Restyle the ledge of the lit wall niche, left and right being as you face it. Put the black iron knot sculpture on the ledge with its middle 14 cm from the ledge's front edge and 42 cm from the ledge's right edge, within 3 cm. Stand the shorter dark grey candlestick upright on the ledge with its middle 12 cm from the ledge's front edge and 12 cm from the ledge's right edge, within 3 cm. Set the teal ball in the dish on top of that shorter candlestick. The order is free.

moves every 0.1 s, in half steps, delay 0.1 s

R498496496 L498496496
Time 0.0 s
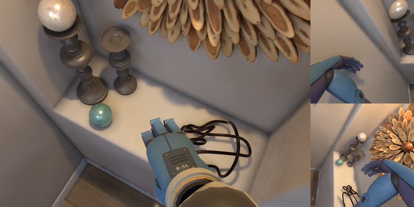C564 R502619272500600500472500596116t515473639i523611642m506611642r489611637e577633174 L361633302500600500528500404116t515527639i523389642m506389642r489389637e293574179

R492500509501496501500t500503501i500496500m500496500r500496500
R483506528504488504500t500506502i500493500m500493500r500493500
R471514549507480510500t500509502i500490500m500490500r500490500
R461520568509472514500t500510501i500490500m500489500r500489500
R459530574510468515500t500509503i500489500m500489500r500489500 L499498499
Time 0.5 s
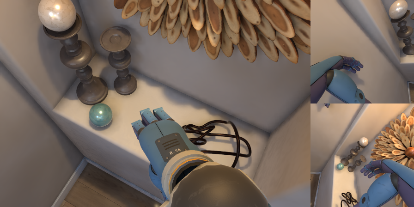C564 R496622282494600504459494591103t515483641i523600642m506600642r489601637e579637184 L361632302500600500528500404116t515527639i523389642m506389642r489389637e293574179

R460538569513468515500t500509501i500489500m500489500r500489500
R469544551516472515500t500512501i500489500m500489500r500489500
R480550530519480512500t500513500i500489500m500489500r500489500
R486552517520486511500t500505499i500489500m500489500r500489500
R490546510517490511500t500503500i500495500m500495500r500495500
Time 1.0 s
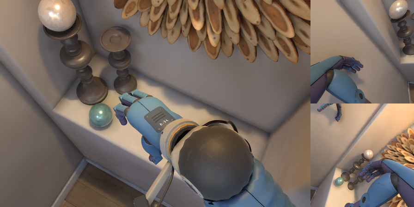C564 R490635296481597515442476578071t515497645i523583642m506583642r490583637e583660200 L361633302500600500528500404116t515527639i523389642m506389642r489389637e293574179

R496534507512494508500t500503498i500496500m500496500r500496500
R500524506507498504500t500507499r500499500e466652619
R502518504506500503500t500503500e461628600
R506518500504500501500e462606576
R510518498504502501500t500503501i500498500m500499500e465594558
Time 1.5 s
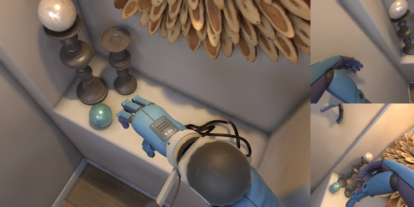C564 R490643298475594523441467574063t515501643i523579642m506579642r490580637e578696225 L361633303500600500528500404116t515527639i523389642m506389642r489389637e293574178

R510518498506502503500t500501500i500501500m500500499
R508522500506500503500i500499500m500499500
R514526502506502503500t500501500i500501500m500501500
R530546506510512507500
R547568508513522512500
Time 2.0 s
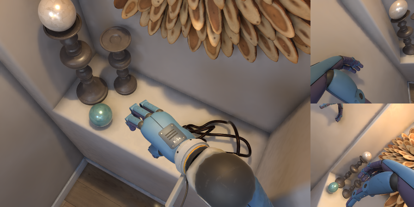C564 R494650300472591530446459574061t515503643i523579642m506579642r490580637e569718234 L361633302500600500528500404116t515527639i523389642m506389642r489389637e293574178

R561582508515528514500
R568588506515528514500
R572590502515528514500
R572590499513528512500
R569588496516530512500
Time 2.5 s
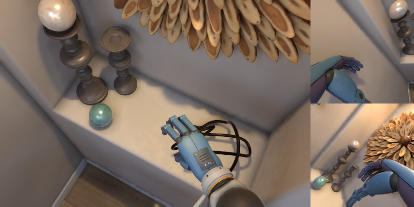C564 R512674302470582549472443577061t515503643i523579642m506579642r490580637e550760230 L361633302500600500528500404116t515527639i523389642m506389642r489389637e293574178

R566586493517532511500
R566588490519532512500
R568588489519532512500e390620436
R567592486519534512500e379614437
R566590485519534512500
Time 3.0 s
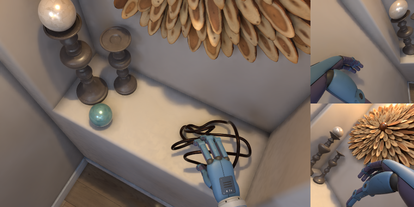C564 R530697301478568570501429570061t515503643i523579642m506579642r490580637e523792216 L361632302500600500528500404116t515527639i523389642m506389642r489388637e293574179

R563588485517530514500
R558578488516528512500
R545562490513522509500
R531544493512516505500e426530477
R517522497506510503500
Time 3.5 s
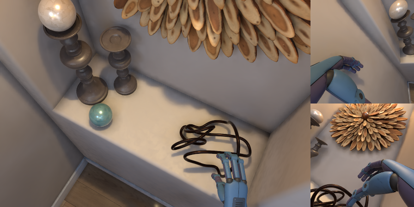C564 R544715299487557581522422559061t515503643i523579642m506579642r490580637e501807205 L361633302500600500528500404116t515527639i523389642m506389642r489388637e293574179

hold
hold
hold
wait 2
R498494496
R498490496
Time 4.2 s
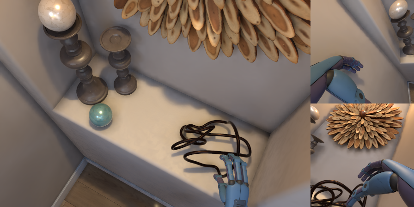C564 R545717299490556582524421557061t515503643i523579642m506579642r490580637e496808204 L361633302500600500528500404116t515527639i523389642m506389642r489389637e293574179

R497490497
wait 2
R498496496
hold
R497500503t500502500i500497500m500497500r500497500
R497514521t500504500i500495500m500495500r500495500
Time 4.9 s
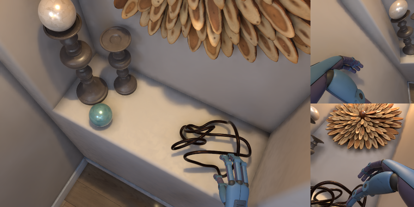C564 R545716299490556582524421557061t515503643i523579642m506579642r490580637e496808204 L361633302500600500528500404116t515527639i523389642m506389642r489388637e293574179

R494526538t500504500i500495500r500495500
R493532548t500505501i500496500m500495500r500495500
R492532547501498499500t500504501m500499500e468506508
R493528543t500501500i500499500r500499500
R493522537t500501500i500498500m500499500r500499500
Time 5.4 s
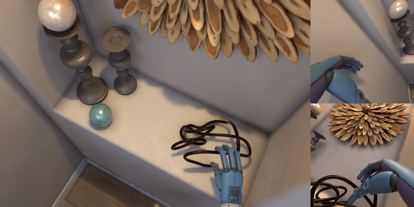C564 R544725311489556582523421557048t515510644i523572642m506574642r490573637e490810206 L361633303500600500528500404116t515527639i523389642m506389642r489388637e293574179

R493518531t500507501i500495499m500497500
R494514524t500501500i500499500m500498500
R496506513i500501500
hold
hold
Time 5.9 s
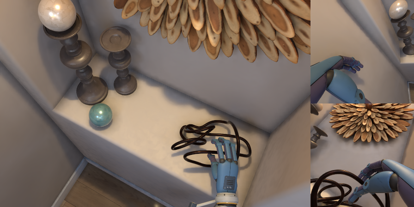C564 R543728316489556582523421557046t515511644i523571642m506571642r490572637e487810207 L361633302500600500528500404116t515527639i523389642m506389642r489389637e293574179

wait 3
R500496494
hold
R500496497
hold
hold
Rt500501500i500499500m500499500r500499500
Rt500504500i500496500m500496500r500495500
Rt500505500i500495500m500495500
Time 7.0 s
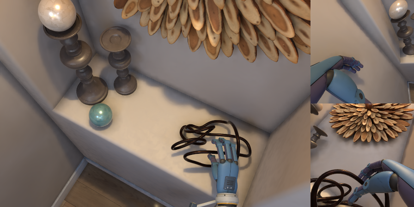C564 R543728316489556582523421557043t515512644i523570642m506570642r490571637e487810207 L361633302500600500528500404116t515527639i523389642m506389642r489389637e293574179

Rt500505500i500495500m500495500r500495500
Rt499505500i500495500m500495500r500495500
Rt499505500i500495500m500495500r500495500
Rt500505500i500495500m500495500r500495500
Rt500505500i500495500m500495500r500495500
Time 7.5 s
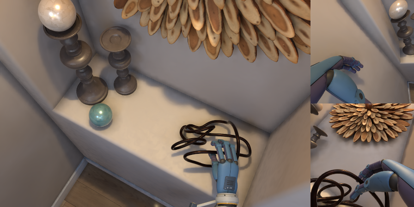C564 R543728316489556582523421557026t515521644i523562642m506562642r490562637e487810207 L361633302500600500528500404116t515527639i523389642m506389642r489389637e293574179

Rt500505500i500495500m500495500r500495500
Rt500505500i500495500m500495500r500495500
Rt500505500i500495500m500495500r500495500
Rt500499500i500495500m500495500r500495500
Rt500499500i500495500m500495500r500495500
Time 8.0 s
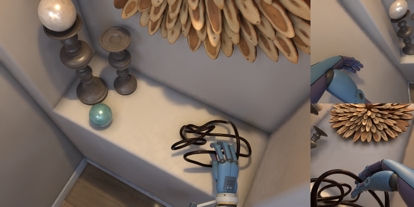C564 R543729316489556582523421557014t515526644i523554642m506554642r490554638e487810207 L361633302500600500528500404116t515527639i523389642m506389642r489388637e293574179

Ri500495500m500495500r500495500
Ri500495500m500495500r500495500
Ri500495500m500495500r500495500
Rt500502500i500499500m500500499r500495500
Rt501511500i499497498m500499499
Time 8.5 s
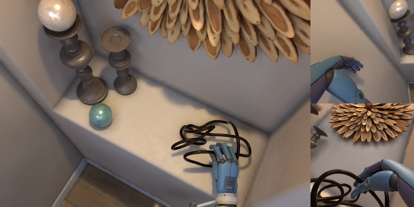C564 R543728316489556582523421557008t515524644i523547642m506547642r490547638e487810207 L361633302500600500528500404116t515527639i523389642m506389642r489388637e293574179

Rt501522499i498492495m500497497
Rt502531497i497487493m500494497
Rm500495497
Rt503526495i497488494m500494498r500497500
Ri497487494
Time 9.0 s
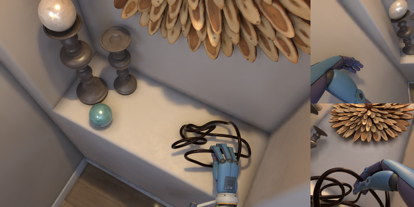C564 R544729316489556582523421557000t513535645i522544640m506545640r490544638e487810207 L361633303500600500528500404116t515527639i523389642m506389642r489389637e293574179

Rt504525495
R498492496t504527495i497486494m499493497
R498492496500500500500m499493498
Rt503528495r500496498
Ri492488494
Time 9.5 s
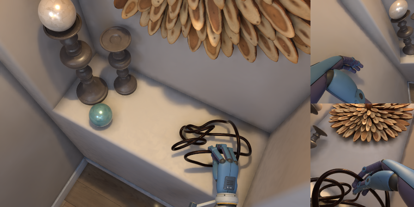C564 R543729317489556582524421557000t514534645i526542640m505542640r490543638e487810207 L361633303500600500528500404116t515527639i523389642m506389642r489389637e293574179

R499488499497500500500
R497478509490500499500t504528495i493487494
R497466521482500499500i497485492m500493496
R497456533472498498500
R497448541466498498500e588444573
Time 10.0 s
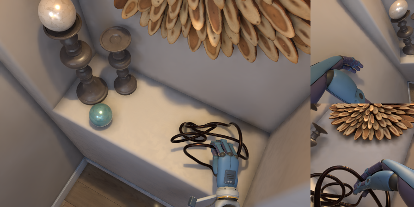C564 R543725321489565575524429566000t513535645i519544641m505543641r490538636e496805214 L361633302500600500528500404116t515527639i523389642m506389642r489389637e293574179

R497440547463500499500e594432581
R495438550463500499500e594422581
R496440551462500497500i499484492e592414577
R495442550462500497500e585410573
R489444550463500499500r500498499
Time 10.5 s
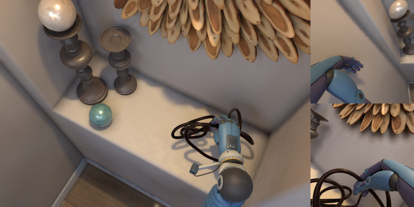C564 R543716333489585551523452585000t514534645i524543641m506542641r490540636e515790230 L361633303500600500528500404116t515527639i523389642m506389642r489389637e293574178

R476452549469502498500t502529494i493488494
R452462551482510499500i494491496r501492496
R427472552494518500500i494490495
R410480550501520499500t504529494i496487493m500494497r501495497
R407484547503518500500
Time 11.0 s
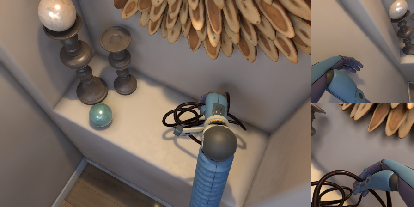C564 R530709348493593535532469589000t514534645i524543642m506542641r489540636e523772247 L361633303500600500528500404116t515527639i523389642m506389642r489389637e293574178

R408486543503518500500r501498499
R411486543501518499500
R408486543501518499500
R410486544503518500500
R415488541503516500500
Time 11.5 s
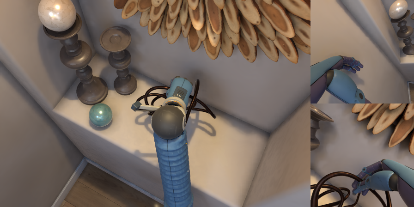C564 R507709361499593537547468582000t515533645i526542641m506541641r490543638e511770258 L361633302500600500528500404116t515527639i523389642m506389642r489389637e293573178

R425488537500514500500i493488494r500494496
R442488528500512500500
R461486516501508499500
R482486502
hold
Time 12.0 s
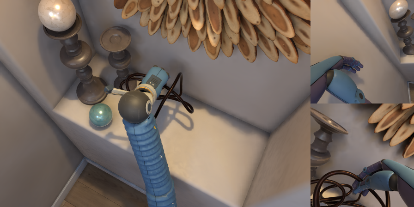C564 R494709369502593537554468578000t515534645i525543641m506541641r489541636e503768264 L361633303500600500528500404116t515527639i523389642m506389642r489388637e293573178

hold
R498488496i494486493r501496498
hold
hold
R495496490508502500500
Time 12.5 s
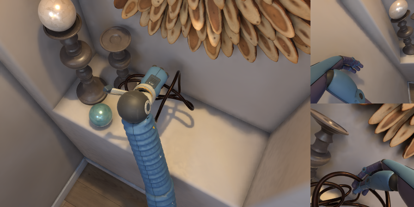C564 R494709369502593537554468578000t515533645i527542641m506541641r490544637e503768264 L361633303500600500528500404116t515527639i523389642m506389642r489389637e293573178

R494504483515504498500
R489516476523504496500
R488520472530504495500
R483524460532504492500t504530494i492487493
R483524448535502489500
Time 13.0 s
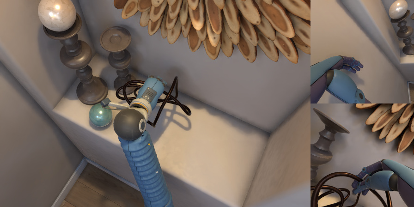C564 R492715365507583555555450567000t515534645i526542641m506541641r490543637e503781251 L361633302500600500528500404116t515527639i523389642m506389642r489389637e293573178

R479522443535500486500
R480528446534500487500
R481530450532500489500
R483534454529500489500i493485492
R484538461528500490500
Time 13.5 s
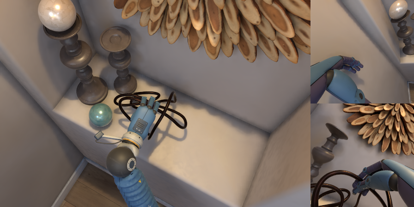C564 R487722352516562577548427549000t515534645i526543641m506541641r490542636e504798225 L361633302500600500528500404116t515527639i523389642m506389642r489389637e293574179

R486536465525500491500
R489528471521500492500e489536424
R491520478517500494500e491524445
R494510489e495514470
Re497504492
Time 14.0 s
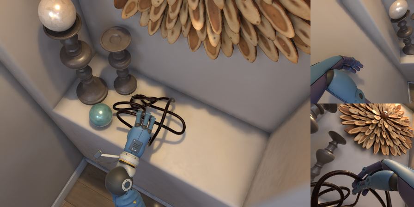C564 R485728347519546587543417535000t515533645i526542641m506541641r490542637e501806208 L361633302500600500528500404116t515527639i523389642m506389642r489389637e293574179

R500496500
hold
hold
R499498499t502515498i495492496m500498498r500498499
Rt500499500i500499500m500499500r500499500
R499496499i500501500m500501500r500501500
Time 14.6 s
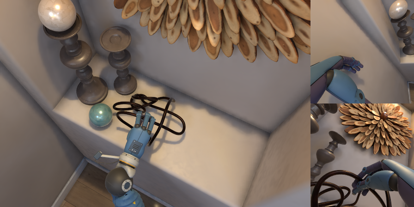C564 R485729347519546587543417535000t516533645i526543642m506541641r490543637e501806207 L361633302500600500528500404116t515527639i523389642m506389642r489389637e294574179

hold
Rt500501500i499500499m500502500r500501500
Ri500501499m500502500r500501500
Rt500496500i501505499m500506500r500506500
Rt499490500i499512500m500513501r500509499
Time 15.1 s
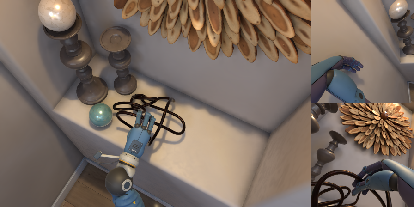C564 R485729347519547586543417536000t516530645i527545640m506544641r490545637e501806208 L361633302500600500528500404116t515527639i523389642m506389642r489389637e294574179

Rt499485500i499516501m500516501r500514500
Rt499485499i498515501m500514501r500516501
Rt500488499i499512501m500513501r500514501
Rt500490499i498511501m500512501r500512500
Rt500490499i498511501m500512500r499512500
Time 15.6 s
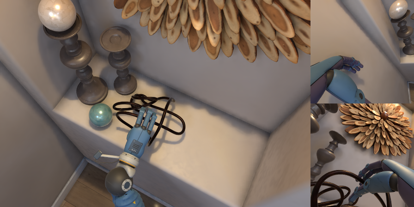C564 R485729347519547586543417536041t515510644i525567642m506566642r490566637e501806208 L361633302500600500528500404116t515527639i523389642m506389642r489389637e294574179

R498496496t500489499i498511501m500512500r499512500
Rt500489498i499511500m500511500r500512500
Rt500490498i500510500m500510500r500510500
Rt500494499r500507500
Rt500498500
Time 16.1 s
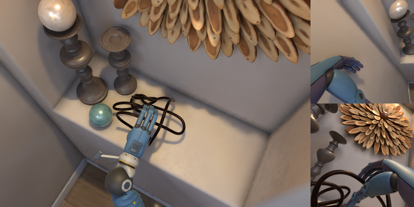C564 R485729347519547586543417536073t514495642i523583643m506583642r489584637e501806208 L361633302500600500528500404116t515527639i523389642m506389642r489389637e294574179

Rt500501500
Rt500503500
R498494496
Rt500503501
R497490486t500501500
R493480469
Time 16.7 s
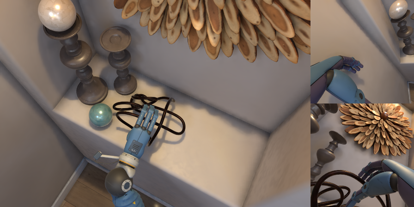C564 R485729347519547586543417536070t515498643i523584643m506584642r489585637e501806207 L361633302500600500528500404116t515527639i523389642m506389642r489389637e294574179

R487468455e504502496
R483454448501500501500e502500504
R477444463502502510500e474500528
R471438493504506523500e436500560
R467436521507508531500
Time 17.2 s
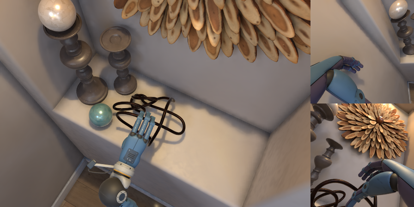C564 R481719337517547587547419534070t515499643i523584643m506584642r489585637e495806213 L361632302500600500528500404116t515527639i523389642m506389642r489388637e294574179

R463432540508508535500
R465434552507508537500
R468440558507506537500e404466594
R474452560508506538500e452462581
R482464557508506538500e464464565
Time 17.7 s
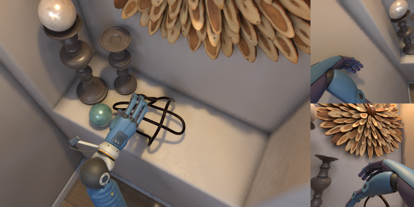C564 R472704351508545589573436525070t515499643i523584643m506584642r489585637e472799238 L361633303500600500528500404116t515527639i523389642m506389642r489389637e294574179

R485474557508504538500e468468555
R485478560510504536500e478468550
R485482563510504536500e490468548
R485484566507504537500e495464547
R487486564507502537500e479466543
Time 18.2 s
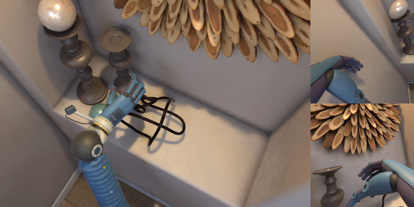C564 R469699366499539592590460518070t515499643i523584643m506584642r489585637e467792249 L361633302500600500528500404116t515527639i523389642m506389642r489389637e294574179

R488484560508502532500e489468539
R490488548507502528500e500474533
R494488536505502521500e495478526
R495492520502502513500
R495494506
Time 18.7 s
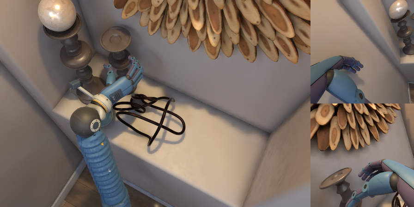C564 R466696381491531595598486514070t515499643i523584643m506584642r489585637e464784259 L361633302500600500528500404116t515527639i523389642m506389642r489389637e294574179

R496494499501500501500
hold
R500496497
hold
hold
R495500517t500502501i500499500m500499500r500498500
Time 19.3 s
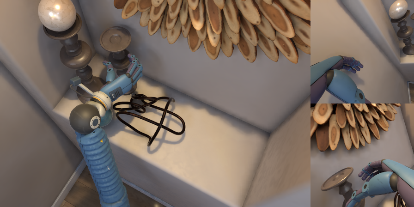C564 R466696382491530595598487514070t515499643i523584643m506584642r489585637e464784259 L361633302500600500528500404116t515527639i523389642m506389642r489389637e294574179

R493504537t500506502i500497500m500498500
R492508550t500501500i500499500m500499500
R492512550t500504501i500497500m500499500e502488513
R493510546501500499500t500498499i500500499
R494508541
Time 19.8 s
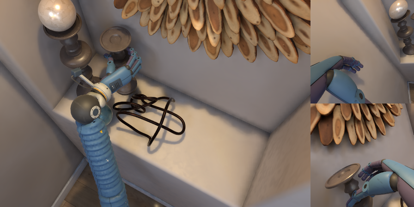C564 R465699393491531595598487514064t515503644i523581643m506582642r489583637e463781263 L361633303500600500528500404116t515527639i523389642m506389642r489388637e294574179

R493508537i500501500
R494508533
R495502520
hold
hold
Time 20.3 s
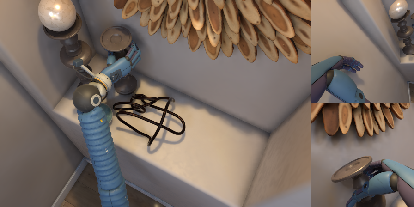C564 R464701402491530595598486514066t515501643i523582642m506582642r489583637e462778265 L361633302500600500528500404116t515527639i523389642m506389642r489389637e294574178

hold
Ri500496500m500496500r500497500
Ri500495500m500495500r500495500
Ri500495500m500495500r500495500
Ri500495500m500495500r500495500
Ri500495500m500495500r500495500
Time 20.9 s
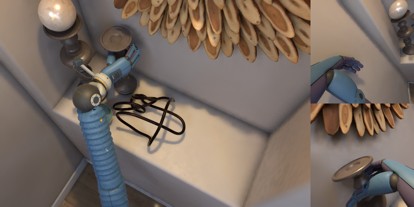C564 R464701402491530595598486514061t515501643i523576642m506576642r489577637e462779265 L361633302500600500528500404116t515527639i523389642m506389642r489389637e294574178

Ri500495500m500495500r500495500
Ri500495500m500495500r500495500
Ri500495500m500495500r500495500
Ri500495500m500495500r500495500
Ri500495500m500495500r500495500
